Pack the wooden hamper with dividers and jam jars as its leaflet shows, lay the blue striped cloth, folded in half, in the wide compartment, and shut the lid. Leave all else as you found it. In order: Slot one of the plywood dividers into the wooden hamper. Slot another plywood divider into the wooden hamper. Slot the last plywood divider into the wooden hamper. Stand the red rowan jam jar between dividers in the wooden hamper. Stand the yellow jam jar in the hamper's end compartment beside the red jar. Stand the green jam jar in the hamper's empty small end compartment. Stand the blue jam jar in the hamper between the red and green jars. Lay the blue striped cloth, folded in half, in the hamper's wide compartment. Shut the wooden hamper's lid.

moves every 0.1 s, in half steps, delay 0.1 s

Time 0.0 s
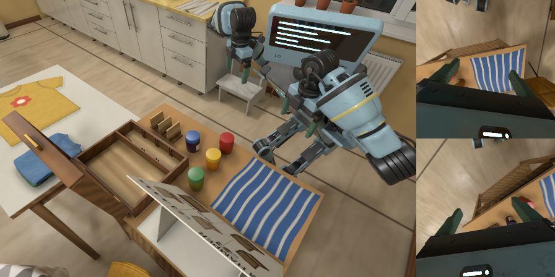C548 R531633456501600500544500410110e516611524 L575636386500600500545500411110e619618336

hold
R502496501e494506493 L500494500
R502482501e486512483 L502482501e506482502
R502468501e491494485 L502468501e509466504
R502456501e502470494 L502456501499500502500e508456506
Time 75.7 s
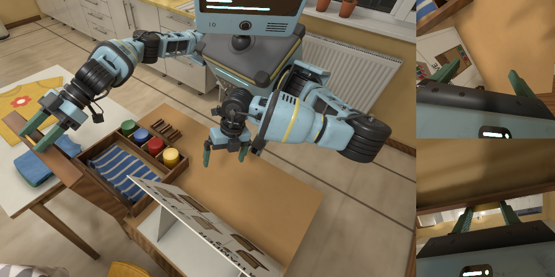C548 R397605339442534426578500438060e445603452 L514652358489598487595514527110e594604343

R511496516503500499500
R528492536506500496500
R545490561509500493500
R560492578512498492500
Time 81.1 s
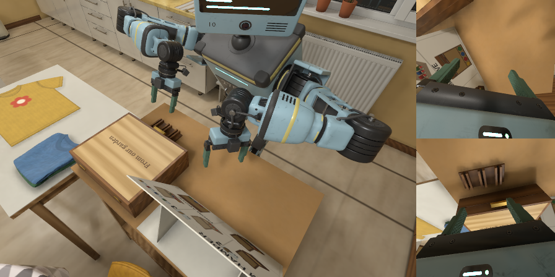C548 R457654430479594473579500438090e420601504 L514652358489598487595514527110e594604343

hold
R498500499500500500500
hold
hold
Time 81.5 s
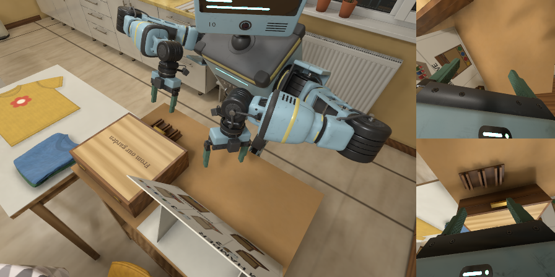C548 R457654430479594473578500438090e419601504 L514652358489598487595514527110e594604343

hold
hold
hold
hold
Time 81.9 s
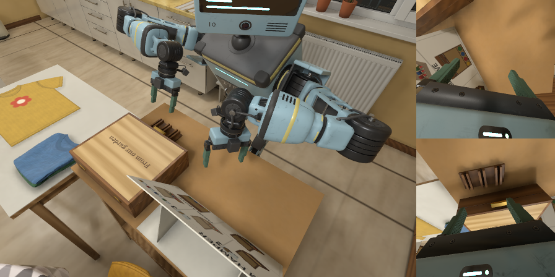C548 R457654430479594473578500438090e419601504 L514652358489598487595514527110e594604343

hold
hold
hold
hold
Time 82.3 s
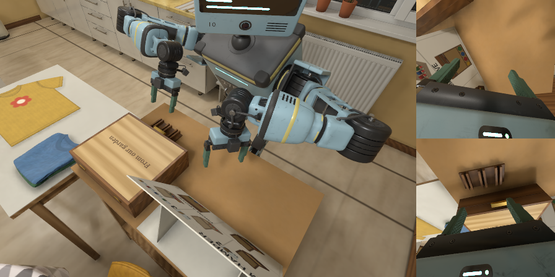C548 R457654430479594473578500438090e419601504 L514652358489598487595514527110e594604343

done
